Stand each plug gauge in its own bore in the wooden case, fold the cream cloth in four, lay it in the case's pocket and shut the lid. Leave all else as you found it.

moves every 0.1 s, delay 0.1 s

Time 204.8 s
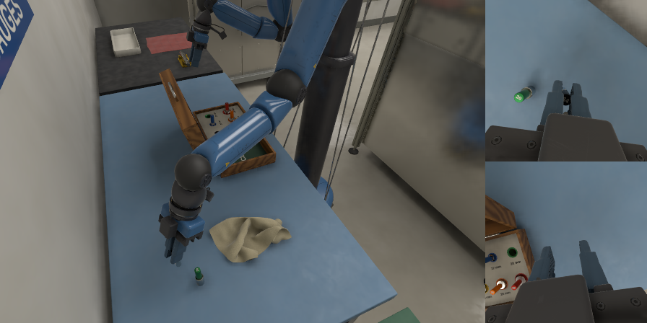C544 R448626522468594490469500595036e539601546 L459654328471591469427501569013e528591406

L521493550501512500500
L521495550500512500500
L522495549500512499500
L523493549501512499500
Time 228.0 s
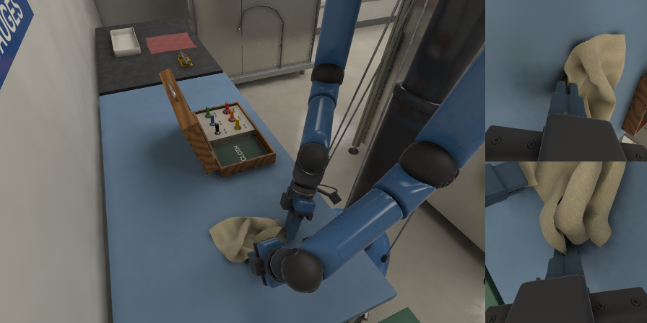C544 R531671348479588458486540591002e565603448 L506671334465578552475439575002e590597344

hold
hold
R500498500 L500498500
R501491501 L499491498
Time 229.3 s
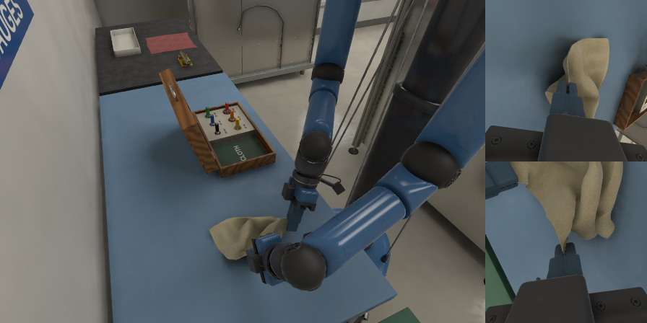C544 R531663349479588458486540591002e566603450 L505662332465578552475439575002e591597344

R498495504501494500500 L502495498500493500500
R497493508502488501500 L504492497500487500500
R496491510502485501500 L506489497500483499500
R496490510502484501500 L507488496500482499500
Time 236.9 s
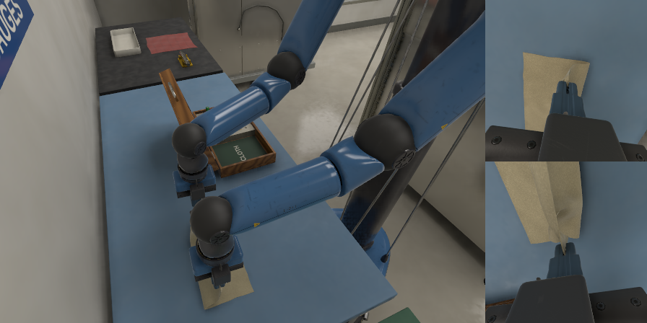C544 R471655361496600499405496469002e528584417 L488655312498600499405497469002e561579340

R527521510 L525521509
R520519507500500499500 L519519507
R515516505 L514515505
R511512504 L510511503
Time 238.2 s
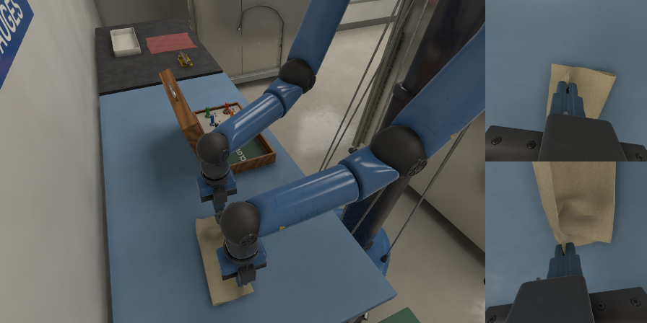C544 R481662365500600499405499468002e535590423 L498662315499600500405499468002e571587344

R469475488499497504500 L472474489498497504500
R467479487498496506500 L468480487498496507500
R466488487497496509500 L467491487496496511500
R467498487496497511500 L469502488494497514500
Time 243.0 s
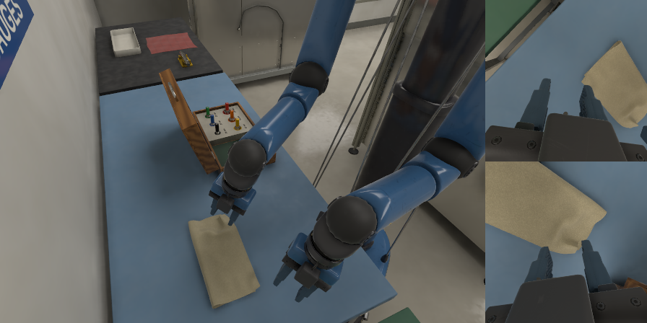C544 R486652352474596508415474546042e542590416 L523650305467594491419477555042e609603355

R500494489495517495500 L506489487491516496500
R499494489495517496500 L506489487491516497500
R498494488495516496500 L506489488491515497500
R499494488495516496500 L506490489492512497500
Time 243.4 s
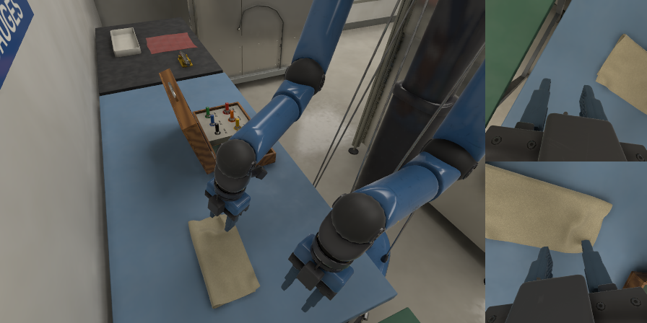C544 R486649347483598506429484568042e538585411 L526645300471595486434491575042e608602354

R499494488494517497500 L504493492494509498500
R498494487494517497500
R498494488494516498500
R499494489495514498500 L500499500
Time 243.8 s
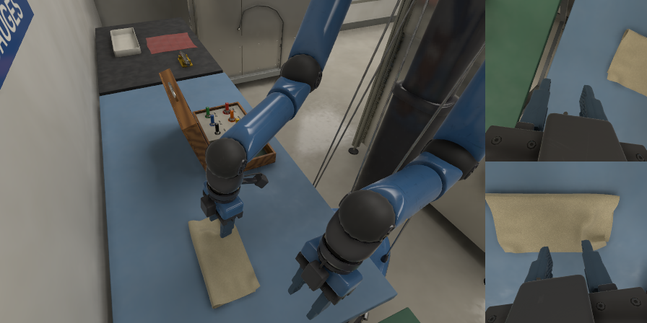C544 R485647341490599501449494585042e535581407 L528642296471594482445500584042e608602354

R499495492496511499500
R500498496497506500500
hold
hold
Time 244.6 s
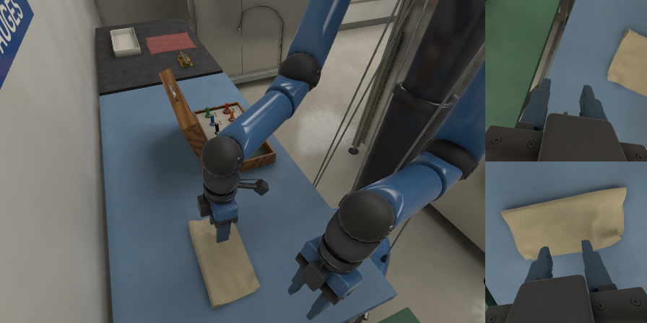C544 R485646337491600496463500593042e534580406 L528642296471594481445500584042e608602354

R500521500e499519499 L501521501e501520501
R499522500e499519499 L500522500e500520500
R500520500e499519500 L500520500e500520500
R500513500500500500500e500519500 L500514500e499519499
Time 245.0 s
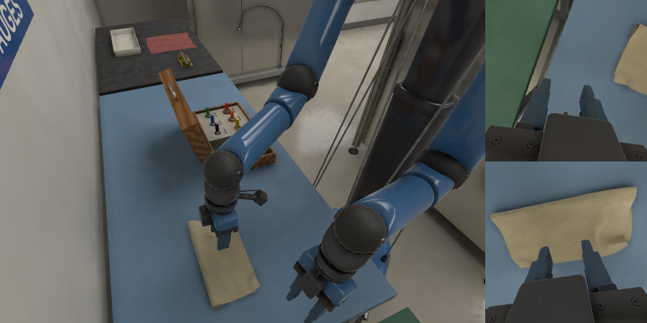C544 R485655337491600497463500593042e534587406 L528652296471594481445500584042e608610354

Re500511500
hold
hold
hold
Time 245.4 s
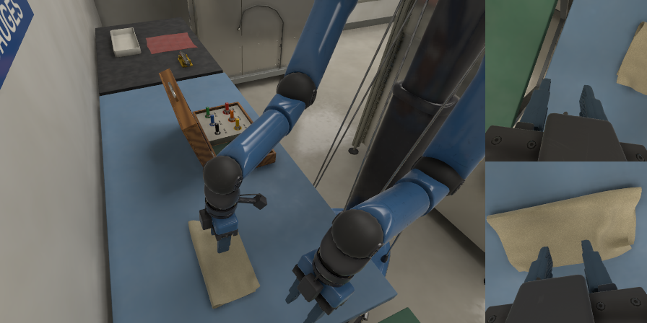C544 R485657337491600497463500593042e534592406 L528654296471594481445500584042e608615354

hold
R500509501500500500533
R501518501
R501521501500499499500
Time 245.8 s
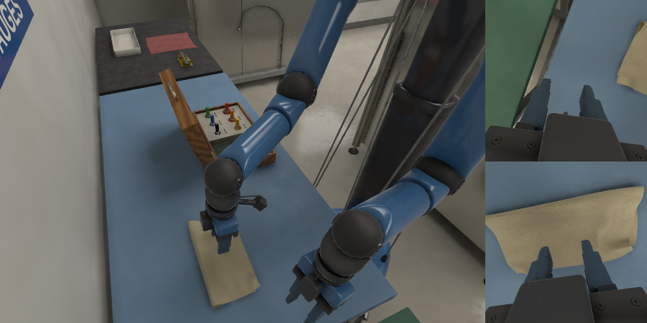C544 R485660338491600497463500593042e534592406 L528654296471594481445500584042e608615354

R501521501
R500520500
R500519500
R500516500
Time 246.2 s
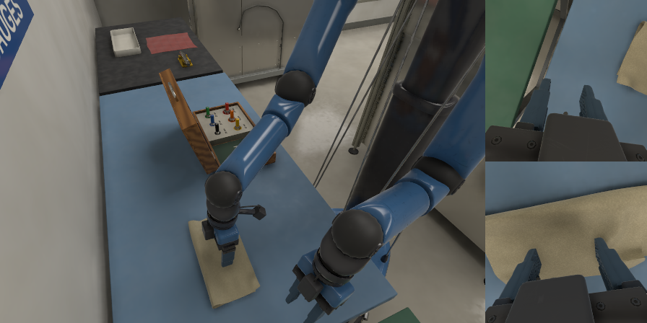C544 R485670338492600497462500593075e532590404 L528654296471594481445500584042e608615354

R500512500
R500506500
hold
hold
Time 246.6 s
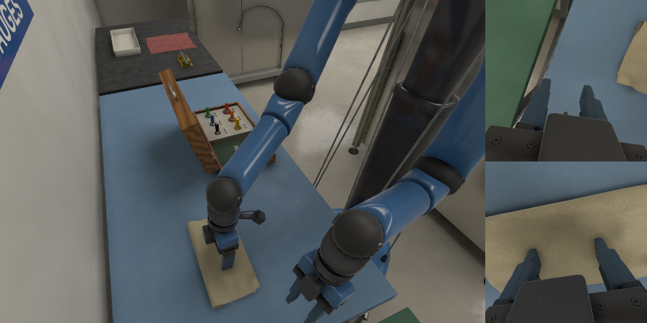C544 R485673338492600497462500593075e531588402 L528654296471594481445500584042e608615354

hold
R501504501500500500492
hold
hold
hold
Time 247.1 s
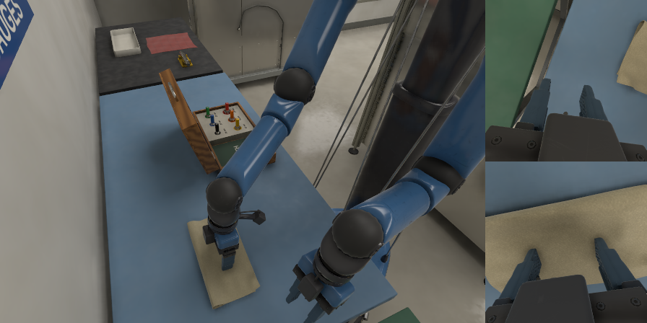C544 R485673338492600497462500593075e531588402 L528654296471594481445500584042e608615354

R501504501500500500492
hold
R501504502500500500492
hold
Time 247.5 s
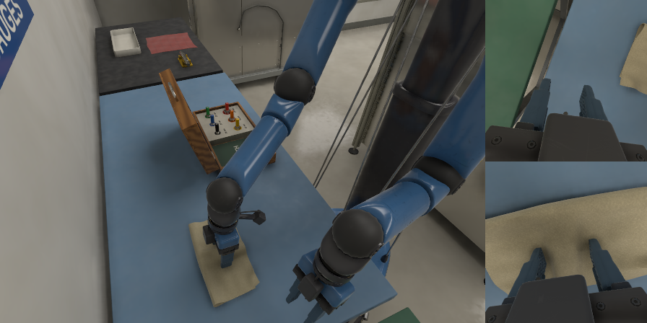C544 R485673337492600497462500593060e531588402 L528654296471594481445500584042e608615354

R501504501500500499492
hold
R500504501500500500492
hold
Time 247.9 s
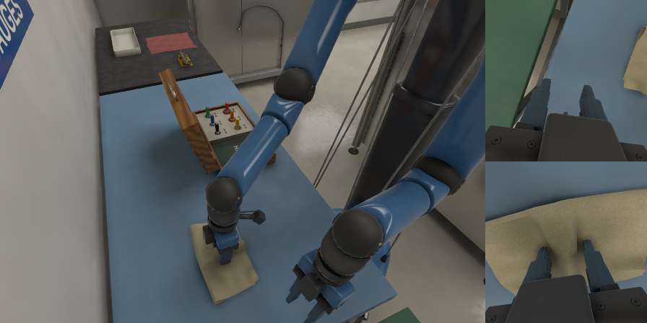C544 R485673337492600497462500593045e531588402 L528654296471594481445500584042e608615354

R501504501500500500492
hold
R501504501500500500492
hold
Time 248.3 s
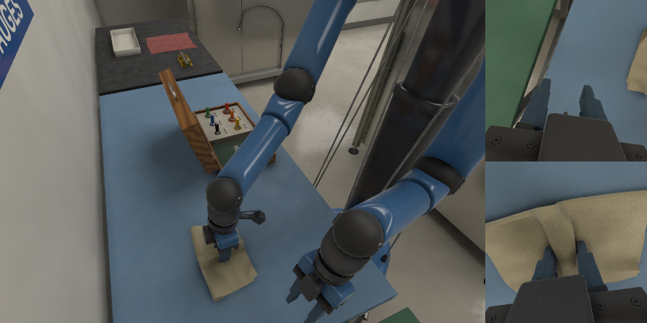C544 R485673337492600497462500593030e531588402 L528654296471594481445500584042e608615354

R501504502500500500492
hold
R501504502501500500493
hold
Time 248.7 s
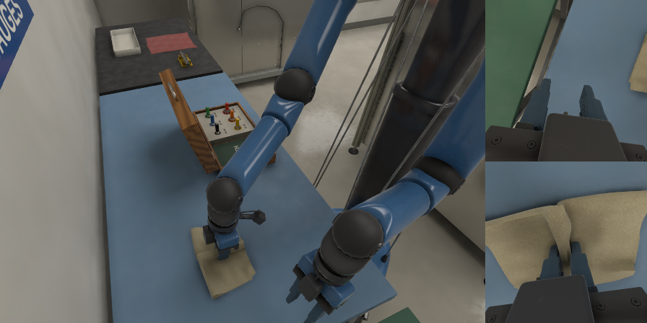C544 R485673337492600496462500593016e531588402 L528654296471594481445500584042e608615354

R500504502500500499495
hold
hold
hold
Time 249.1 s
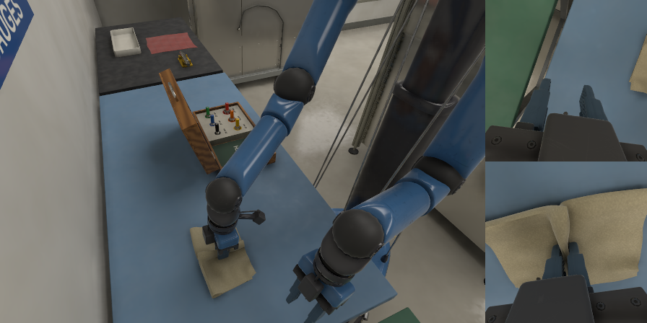C544 R485673337492600496462501593010e531588402 L528654296471594481445500584042e608615354

R501500502501500500496
R501492502
R501485502
R500481501500500500497
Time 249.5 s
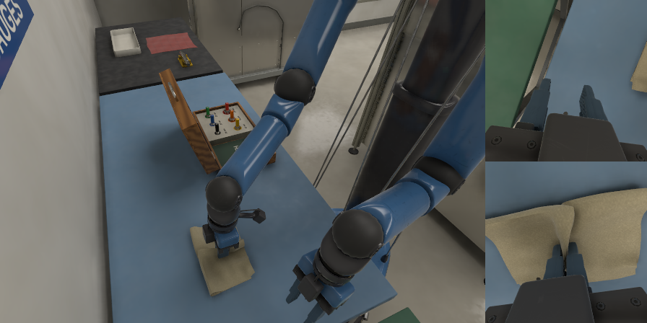C544 R485671338492600497462500593006e532589403 L528654296471594481445500584042e608615354

R500484501
hold
R500498500
hold
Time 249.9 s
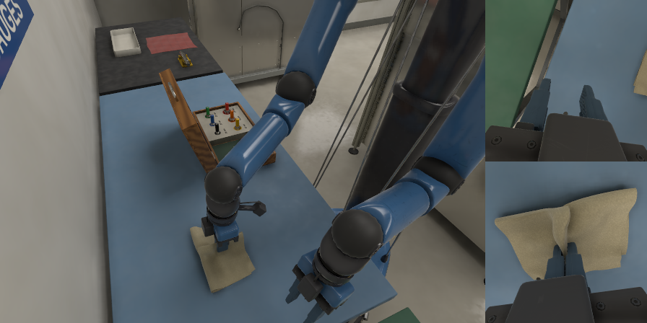C544 R485665338492600497462500593006e533592405 L528654296471594481445500584042e608615354

hold
hold
hold
hold
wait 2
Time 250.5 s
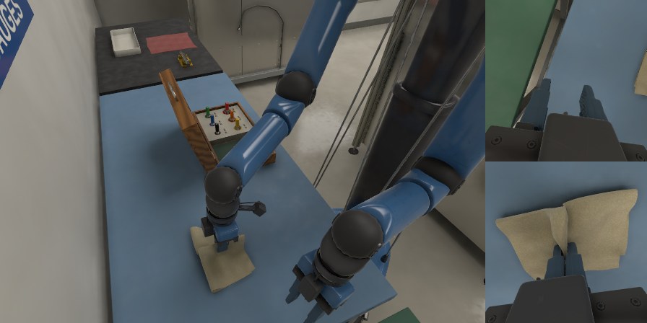C544 R485665338492600497462500593006e533591405 L528654296471594481445500584042e608615354

R500498500
R499485502500500502500
R499471505499500503500
R502465511499500503500
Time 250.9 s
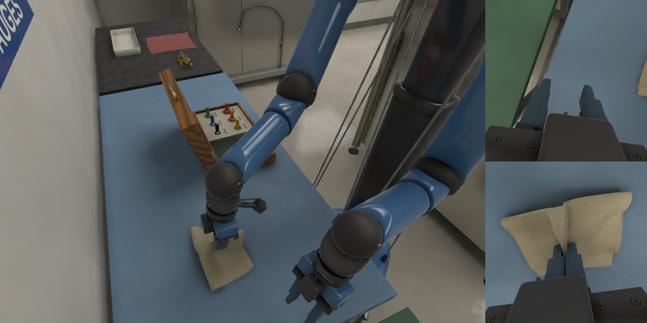C544 R485661338490599496462500593006e534593406 L528654296471594482445500584042e608615354

R506466518499501503500
R512476527
R517487534500500501500
R520496537
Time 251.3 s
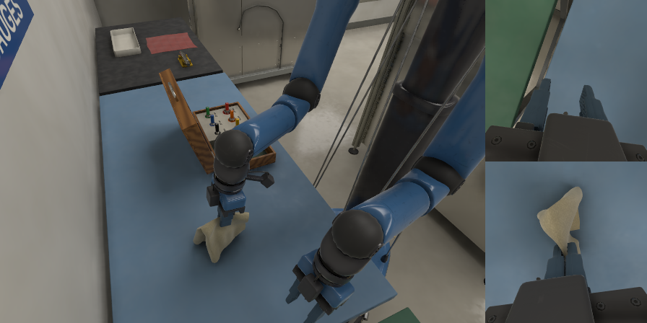C544 R488648348487599494463501593006e539601415 L528654296471594482445500584042e608615354

R521499538499500500500
R522500538
R522500539
R522500538500500500500
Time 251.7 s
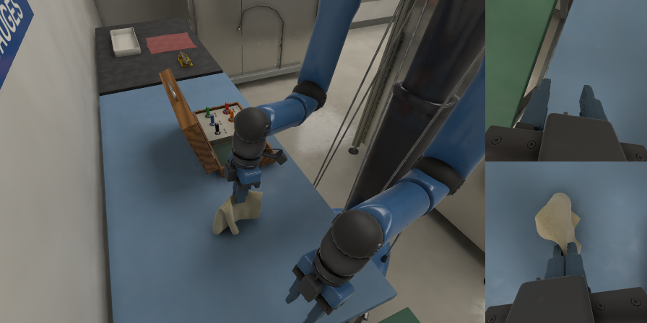C544 R498647364486599492462502593006e549610430 L528654296471594482445500584042e608615354

R521500537
R521500538500499500500
R521500538499499500500
R520500538
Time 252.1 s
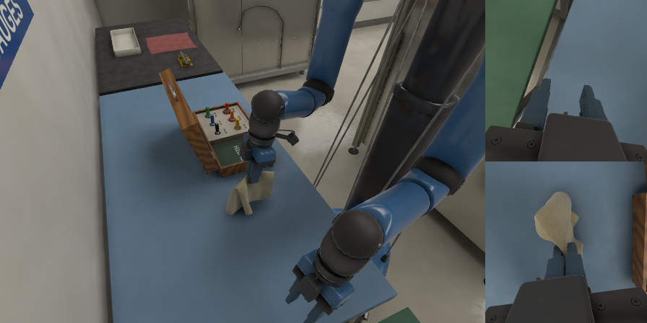C544 R507647381486599491462503592006e559615445 L528654296471594482445500584042e608615354

R517500539499500500500
R507500540
R496500540499500500500
R489503540499500500500
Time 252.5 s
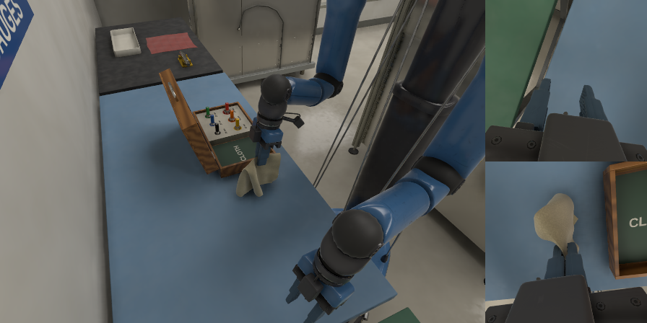C544 R512647399486598489461505592006e570616460 L528654296471594481445500584042e608615354

R486507539499500499500
R485510538499500499500
R485512538499500500500
R485513538499500499500
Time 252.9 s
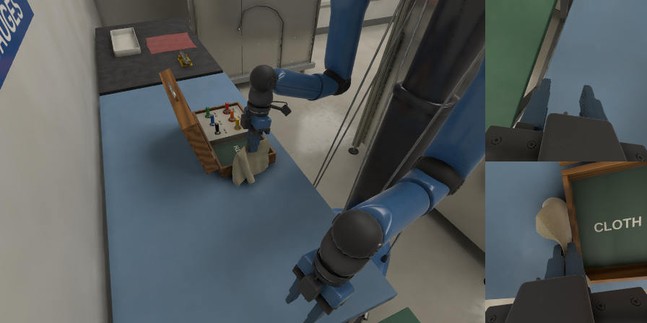C544 R505650416488598486461508592006e578615464 L528654296471594481445500584042e608615354

R485515537
R485517536500499498500
R486518535500499497500
R488517531501500497500
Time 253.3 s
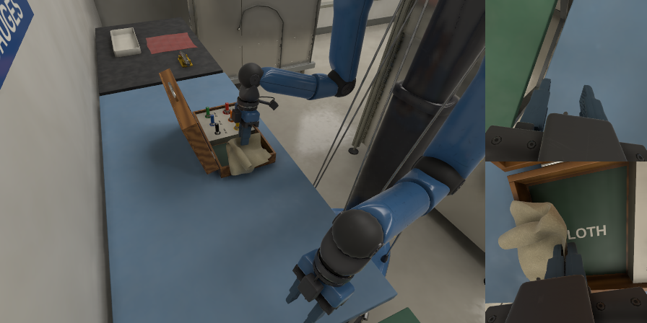C544 R499657433491598484461511591006e581615461 L528654296471594481445500584042e608615354

R490516526502501497500
R492513520503500497500
R494509514502500497500
R496505508
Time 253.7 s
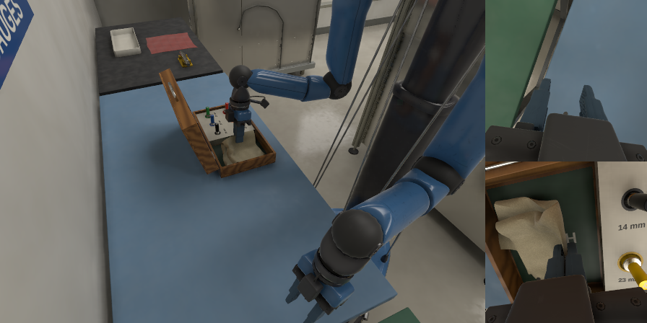C544 R494664443496599487461511592006e577615458 L528654296471594481445500584042e608615354

hold
hold
hold
hold
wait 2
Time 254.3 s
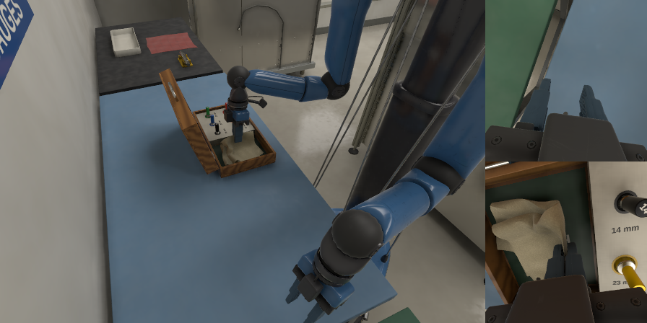C544 R494664444496599487462511592006e575615457 L528654296471594481445500584042e608615354

hold
hold
hold
hold
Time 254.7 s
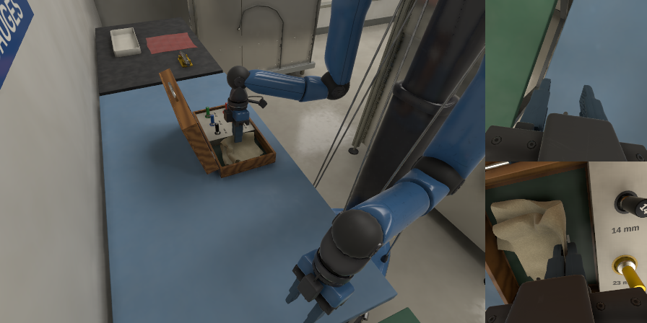C544 R494664444496599487462511592006e575615457 L528654296471594481445500584042e608615354

hold
hold
hold
hold
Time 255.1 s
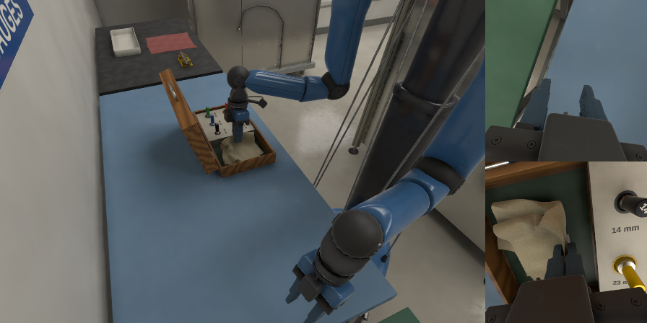C544 R494664444496599487462511592006e575615457 L528654296471594481445500584042e608615354

hold
hold
hold
hold
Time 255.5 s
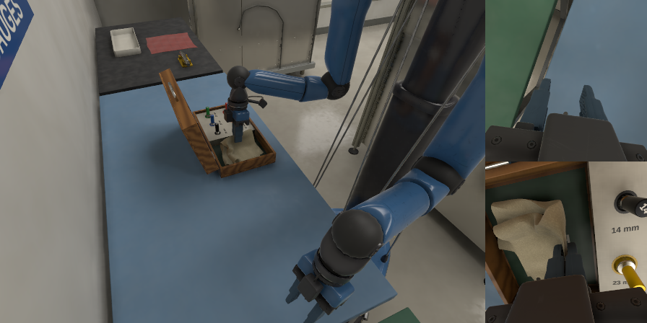C544 R494664444496599487462511592006e575615457 L528654296471594481445500584042e608615354

hold
hold
hold
hold
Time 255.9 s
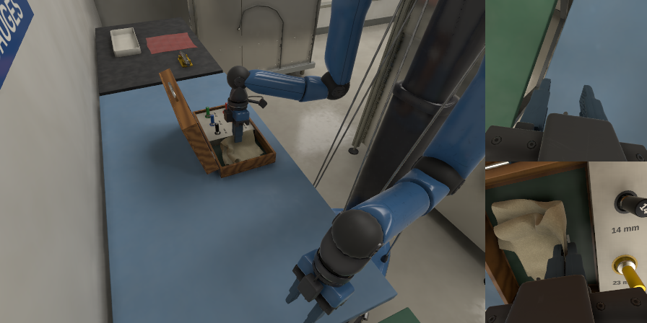C544 R494664444496599487462511592006e575615457 L528654296471594481445500584042e608615354

hold
hold
hold
hold
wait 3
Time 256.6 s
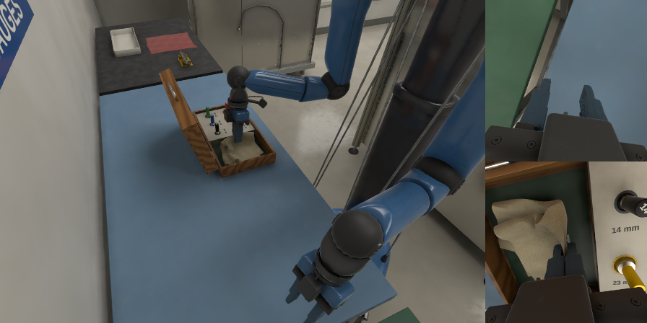C544 R494664444496599487462511592006e575615457 L528654296471594481445500584042e608615354

hold
hold
hold
hold
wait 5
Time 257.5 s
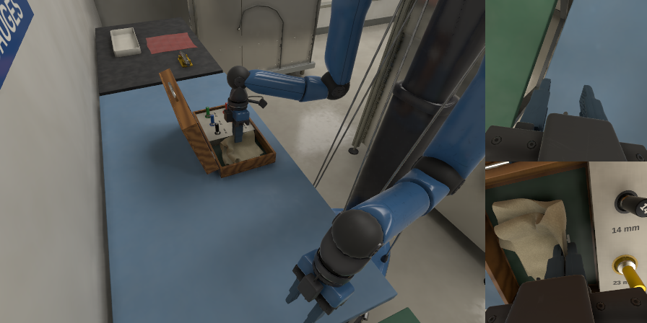C544 R494664444496599487462511592006e575615457 L528654296471594481445500584042e608615354

hold
hold
hold
hold
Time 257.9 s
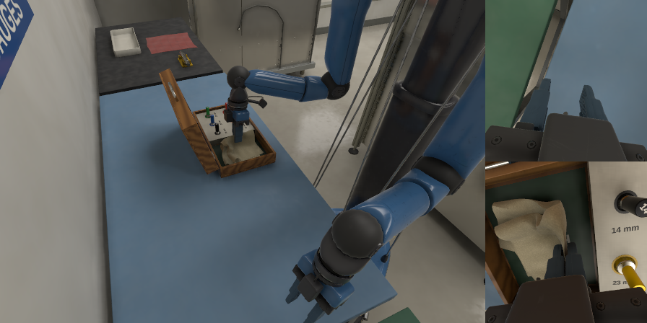C544 R494664444496599487462511592006e575615457 L528654296471594481445500584042e608615354

hold
hold
hold
hold
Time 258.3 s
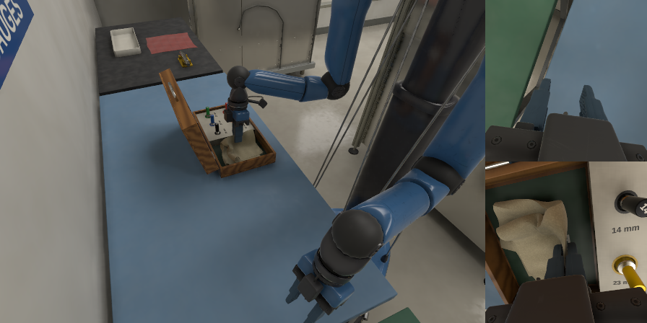C544 R494664444496599487462511592006e575615457 L528654296471594481445500584042e608615354

hold
hold
hold
hold
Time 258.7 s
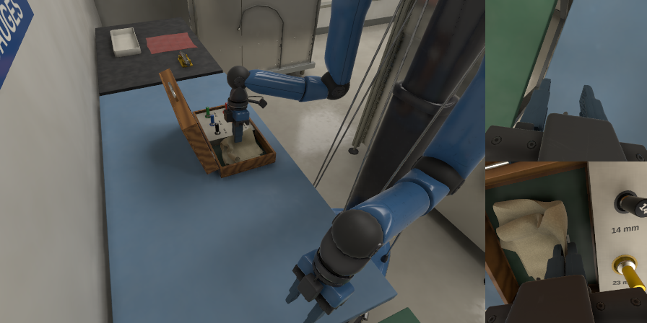C544 R494664444496599487462511592006e575615457 L528654296471594481445500584042e608615354

hold
R502486495500500504500
R504473490500500507500
R505466486500500509500
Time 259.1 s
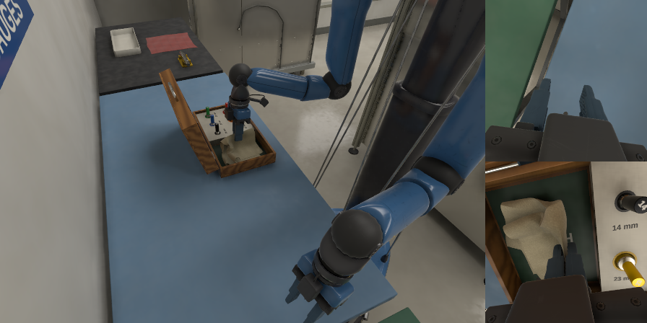C544 R494660443492599487461509592006e577615458 L528654296471594481445500584042e608615354

R505464483500501510500
R506464481500501509500
R506465480500501508500
R507467477500501508500
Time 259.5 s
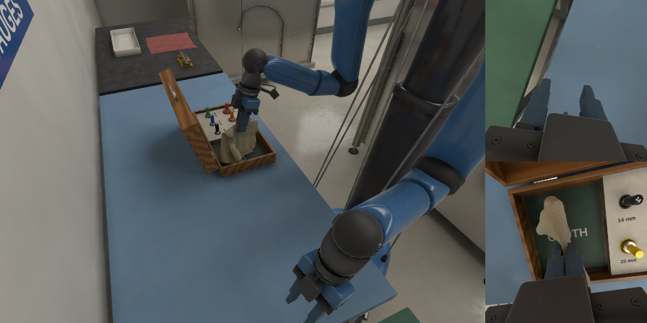C544 R497644435478597487462503592006e582615460 L528654296471594481445500584042e608615354

R508471473500500508500
R511478469499500505500
R514484466
R515492463
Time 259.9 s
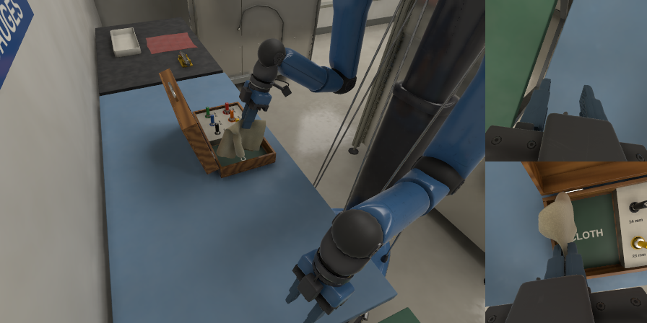C544 R501633423469594488462500593006e582614465 L528654296471594481445500584042e608615354

R514499462500500500500
R513508463
R513516466
R511520473
